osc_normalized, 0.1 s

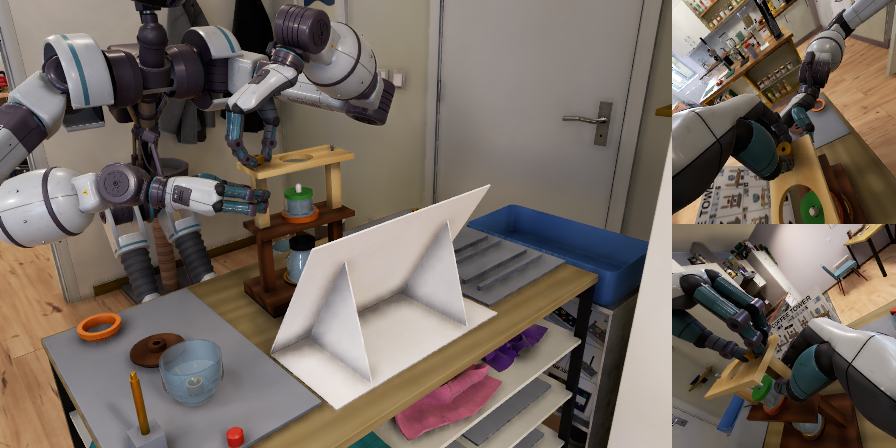R 669 -54 246, 12 96 -25, 99 -13 0, 18, tips 21 39 153, 28 77 154, 7 77 154. L 672 -46 327, 1 0 -100, -6 100 0, 20, tips 22 -38 153, 34 -79 154, 9 -77 154. Base. Camera 1548 -568 588, -72 58 -38, 64 77 -3

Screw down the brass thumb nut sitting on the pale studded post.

[0.000, 0.000, 0.000, 0.000, 0.000, 0.000, 0.95, 0.000, 0.000, 0.000, 0.000, 0.000, 0.000, 0.000, 0.000, 0.000, 0.000, 0.000, 0.000, 0.000, -0.001, -0.276, 0.90, 0.000, 0.053, 0.015, 0.001, -0.023, 0.007, 0.001, -0.020, 0.010, 0.000, 0.000, 0.000]
